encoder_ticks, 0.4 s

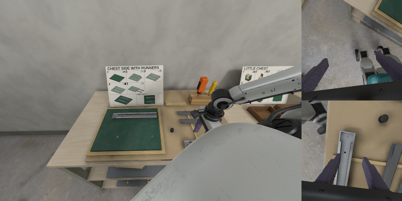R joints 31 119 -70 140 -101 49 -22, 192 -423 867, 1 0 -100, 80 -60 0, 58. L joints 120 58 -84 120 -59 108 -112, 330 240 1146, 0 0 -100, 0 -100 0, 128. Torso joints 384. Base. Head -39 41. Camera 135 -53 1361, 59 -47 -66, -63 -78 0
2398,3396,1255,3645,894,2602,1802,58,3411,2707,1094,3408,1372,3281,770,128,384,0,0,2048,1607,2517

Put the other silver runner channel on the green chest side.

2405,3480,1145,3653,884,2511,1722,58,3410,2708,1094,3409,1371,3280,770,128,385,0,0,2048,1607,2517
